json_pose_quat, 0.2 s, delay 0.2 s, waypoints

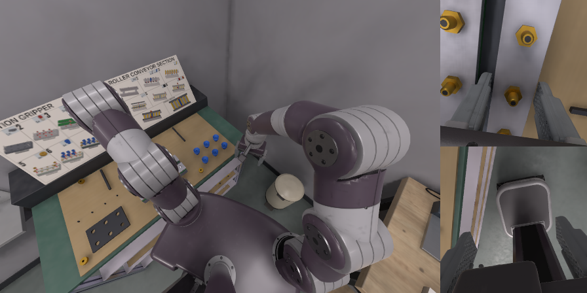R 348 36 1062, 0 0 -100, 0 -100 0, 94. L 168 444 948, 0 -1 -100, 43 90 -1, 50. Base. Camera 6 29 1633, 51 21 -83, 38 -92 0
{"right": {"position": [0.348, 0.036, 1.062], "rotation": [0.001, 1.000, 0.000, -0.001], "gripper": 0.094}, "left": {"position": [0.168, 0.444, 0.948], "rotation": [0.000, -0.220, -0.975, 0.003], "gripper": 0.050}, "base": [0.000, 0.000, 0.000]}

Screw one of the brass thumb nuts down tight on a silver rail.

{"right": {"rotation": [0.001, 1.000, 0.000, 0.000]}, "left": {"position": [0.168, 0.444, 0.960], "rotation": [0.001, -0.220, -0.975, 0.004]}, "base": [0.000, 0.000, -0.001]}
